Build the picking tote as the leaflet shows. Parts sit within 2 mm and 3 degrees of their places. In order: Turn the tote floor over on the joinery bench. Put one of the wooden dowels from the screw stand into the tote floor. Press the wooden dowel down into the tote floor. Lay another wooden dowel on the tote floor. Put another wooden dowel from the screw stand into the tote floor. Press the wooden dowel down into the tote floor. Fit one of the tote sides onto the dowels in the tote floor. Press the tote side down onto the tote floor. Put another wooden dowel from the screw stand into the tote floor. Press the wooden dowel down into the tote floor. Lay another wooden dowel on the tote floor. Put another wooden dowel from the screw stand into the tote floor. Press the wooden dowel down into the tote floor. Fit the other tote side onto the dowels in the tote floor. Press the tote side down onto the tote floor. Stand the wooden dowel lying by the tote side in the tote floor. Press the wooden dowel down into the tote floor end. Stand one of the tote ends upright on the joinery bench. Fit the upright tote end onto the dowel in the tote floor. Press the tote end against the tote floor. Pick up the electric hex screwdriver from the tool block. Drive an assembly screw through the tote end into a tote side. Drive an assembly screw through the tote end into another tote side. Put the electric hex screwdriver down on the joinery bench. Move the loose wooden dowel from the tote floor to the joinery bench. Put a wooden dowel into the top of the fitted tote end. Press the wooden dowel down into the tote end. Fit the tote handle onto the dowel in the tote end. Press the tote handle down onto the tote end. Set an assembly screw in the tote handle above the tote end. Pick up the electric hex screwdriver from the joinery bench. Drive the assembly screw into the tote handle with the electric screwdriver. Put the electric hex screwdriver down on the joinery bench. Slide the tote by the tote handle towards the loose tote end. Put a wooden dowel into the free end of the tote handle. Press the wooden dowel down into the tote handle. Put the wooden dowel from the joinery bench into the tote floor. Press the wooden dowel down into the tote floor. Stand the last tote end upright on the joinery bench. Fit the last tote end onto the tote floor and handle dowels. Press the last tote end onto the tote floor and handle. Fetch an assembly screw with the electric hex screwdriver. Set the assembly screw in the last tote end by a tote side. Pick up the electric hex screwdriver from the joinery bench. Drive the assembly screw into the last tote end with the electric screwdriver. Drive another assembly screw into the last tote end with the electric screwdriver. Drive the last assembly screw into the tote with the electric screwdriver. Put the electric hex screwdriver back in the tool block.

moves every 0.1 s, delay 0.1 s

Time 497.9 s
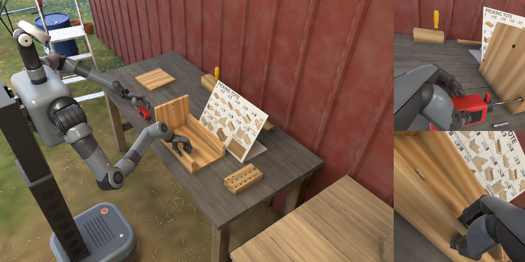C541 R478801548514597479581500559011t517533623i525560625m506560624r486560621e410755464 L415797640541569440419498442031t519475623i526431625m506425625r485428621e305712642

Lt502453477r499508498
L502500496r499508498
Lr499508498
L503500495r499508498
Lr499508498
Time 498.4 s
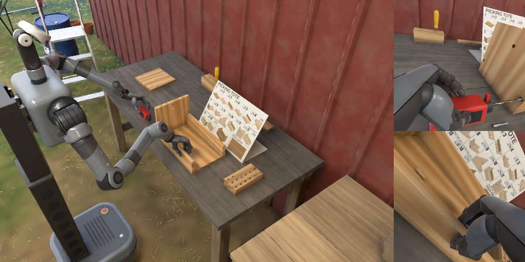C541 R478801548514597479581500559011t517533623i525560625m506560624r486560621e410755464 L415797640541569440419498442031t518475623i526431625m506425625r485428621e305712642

Lr499508498
Lt502453477r499508498
Lr499508498
Lr499508498
L503499495r499508498
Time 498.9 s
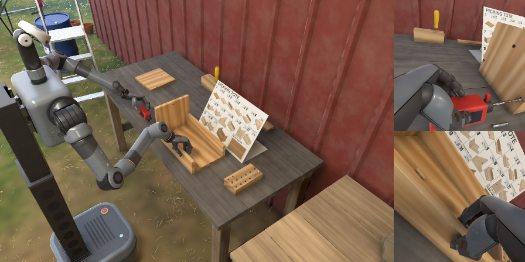C541 R478801548514597479581500559011t517533623i525560625m506560624r486560621e410755464 L415797640541569440419498441031t518475623i526431625m506425625r485428621e305712642

Lr499508498
Lr499508498
Lr499508498
Lr499508498
L502500495r499508498
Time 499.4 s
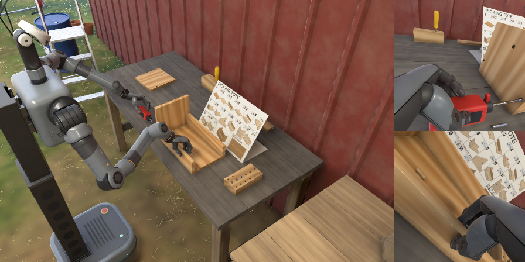C541 R478801548514597479581500559011t517533623i525560625m506560624r486560621e410755464 L415797639541569440419498441031t518475622i526431625m506425625r485428621e306711642

Lr499508498
L503500495r499508498
Lt502454477r499508498
Lr499508498
Lr499508498
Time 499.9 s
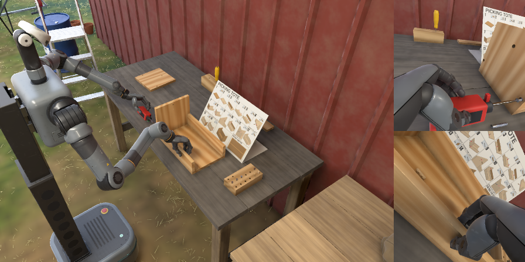C541 R479801548514597479581501559011t516533623i525560625m506560624r486560621e410755464 L416797639541569440419498441031t518475622i526431625m506425625r485428621e306711642

Lr499508498
L503500495r499508498
Lr499508498
Lt501454477r499508498
Lr499508498
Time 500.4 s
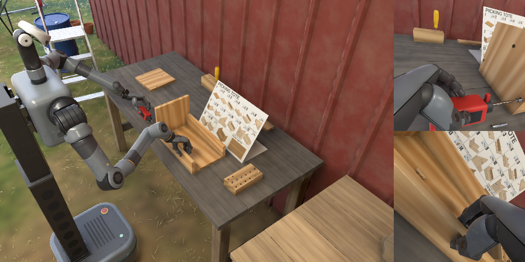C541 R479801548514597479581501559011t516533623i525560625m506560624r486560621e410755464 L416797639541569440419498441031t518475622i526431625m506425625r485428621e306711642

L503500494r499508498
Lr499508498
Lr499508498
Lt502454478r499509498
Lr499509498
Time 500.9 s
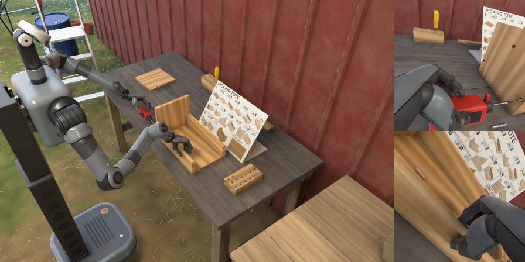C541 R479801548514597479581501559011t516533623i525560625m506560624r486560621e410755464 L416797639542569441419498441031t517475622i526431625m506425625r485427621e306710642

Lr499509498
Lr499509498
L503500494r499509498
Lr499509498
Lr499509498
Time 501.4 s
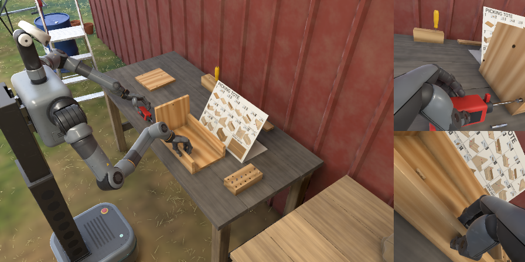C541 R479801548514597479581501559011t516533623i525560625m506560624r486560621e410755464 L416797639542569441419498441031t517475622i526431625m506425625r485427621e307710642

Lr499509498
Lr499509498
L503500494r499509498
Lr499509498
Lr499509498
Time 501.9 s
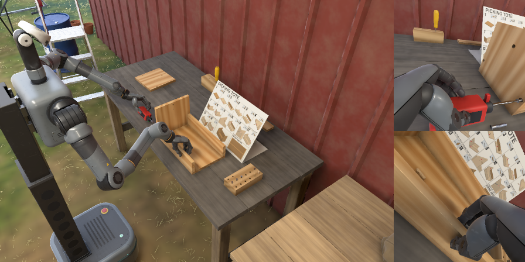C541 R479801548515597479581501559011t516533623i525560625m506560624r486560621e410755464 L416797639542569441419498441031t517475622i526431625m506425625r485427621e307710642

L503500493m500525488r499509498
Lr499509498
Lr499509498
Lr499509498
Lr499509498
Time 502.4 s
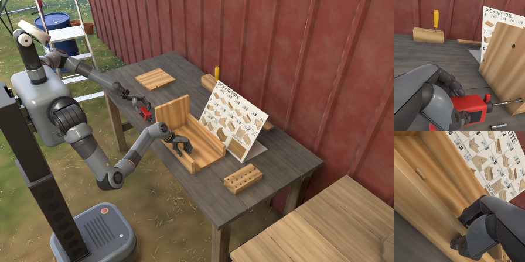C541 R479801548515597479581501559011t516533623i525560625m506560624r486560621e410755464 L416797639542569441419498441031t517475622i526431625m506425625r485427621e307710643

L503500493r499509498
Lr499509498
Lr499509498
Lr499509498
L504499493r499509498
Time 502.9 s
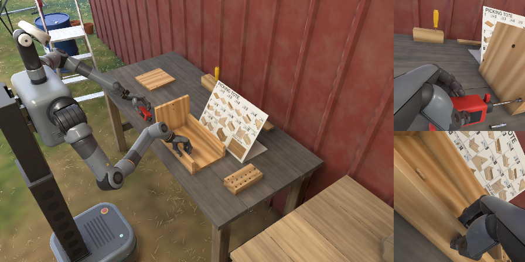C541 R479801548515597479581501559011t516533623i525560625m506560624r486560621e410755464 L416797638542569441419498441031t517475622i526431625m506424625r485427621e307710643

Lr499509498
Lr499509498
Lr499509498
Lr499509498
L503500493r499509498
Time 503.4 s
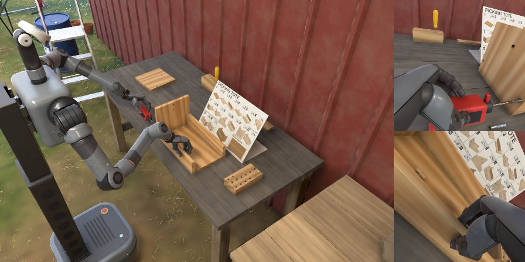C541 R479801548515597479581501559011t516533623i525560625m506560624r486560621e410755464 L417797638541569441419498441031t517475622i526431625m506424625r485427621e308709643

Lr499509498
L503500493r499509498
Lr499509498
L504500493r498509498
Lr498509498
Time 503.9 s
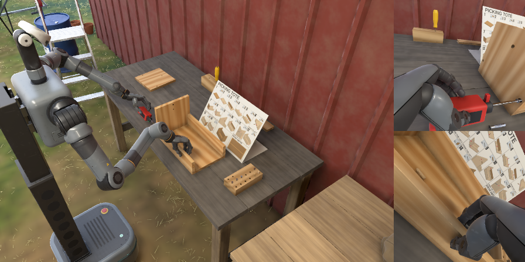C541 R479801548515597479581501559011t516533623i525560625m506560624r486560621e410755464 L417797638541569441419498441031t517475622i526431625m506424625r485427621e308709643

Lr498509498
L503500492r498509498
Lr498509498
Lt503455479r498509498
L504500493r498509498
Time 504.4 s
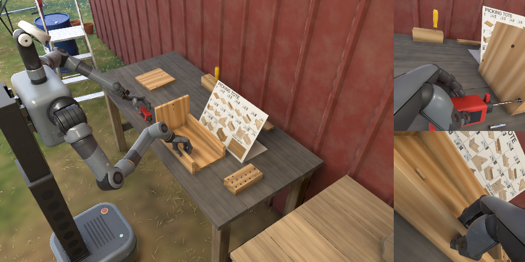C541 R479801548515597479581501559011t516533623i525560625m506560624r486560621e410755464 L417797638541569441419498441031t517475622i526431625m506424625r485427621e308709643

Lr498509498
Lr498509497
L504500492r498509497
Lr498509498
Lr498508498
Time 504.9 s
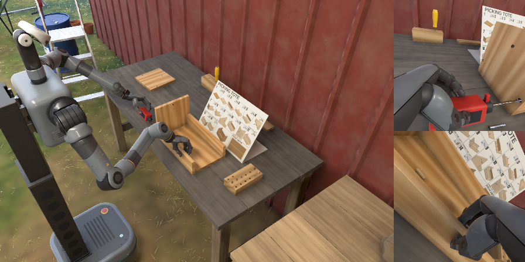C541 R479801548515597479581501559011t516533623i525560625m506560624r486560621e410755464 L417797638541569440419498441031t517475622i526431625m506424625r485427621e309708643

Lr498508498
Lr498509498
Lm500526488r498509498
Lr498509498
L504500492r498509498
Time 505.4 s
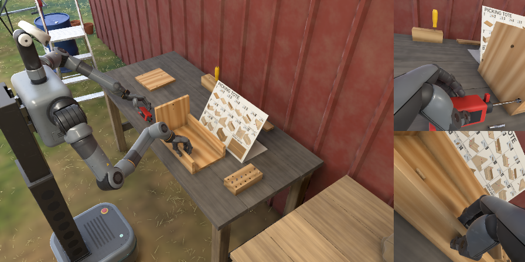C541 R479801548515597479581501559011t516533623i525560625m506560624r486560621e410755464 L417797637541569440419498441031t517475622i526431625m506424625r485427621e309708643

Lr498509498
Lr498509498
Lr498509498
Lr498509498
Lr498509498
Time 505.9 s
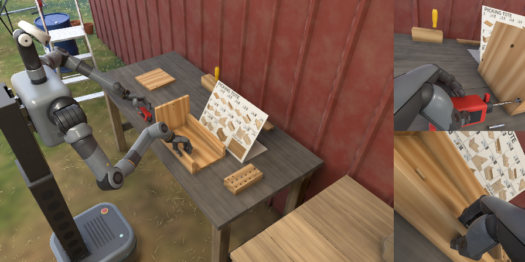C541 R479801548515597479581501559011t516533623i525560625m506560624r486560621e410755464 L417797637541569440419497441030t517475622i526431625m506424625r485427621e309708643

Rt512549468m500482491 Lr498509498
Lr498509498
L503500494r498509498
L502500495r498509498
L501500497r498509498
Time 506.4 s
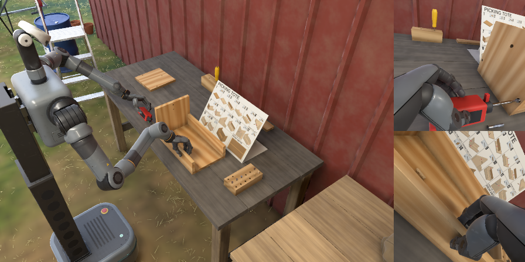C541 R479801548515597479581501559011t517533623i525560625m506560624r486560621e410755464 L417797637541569440419497442023t518471622i525441622m506423625r485425622e309708643

L500501498t506459481i499518492m500525489r499510497
Lt507475485i499513495m500508501r501507498
L498504500t507484491i499511496m500504503r500503500
Lt506488493i499509496m500504502r500502500
Lt506492495i499507497m500503500
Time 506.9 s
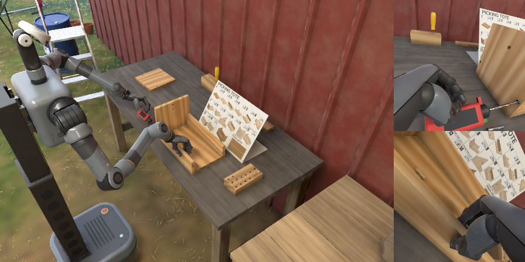C541 R478801548514597479581501559011t517532623i525560625m506560624r486560621e410755464 L418797637542569441419500442000t514449616i524448620m506441621r486436619e308710643

Lt505495497i500504498m500501500
R500500500500500500500 L500500500500500500500t504499499i500502499m500500501r500501500
Lt504503502i500500501m500498501r500500501
Lt503501502i500504500m500503500
Lt503503503i500502501m500503501
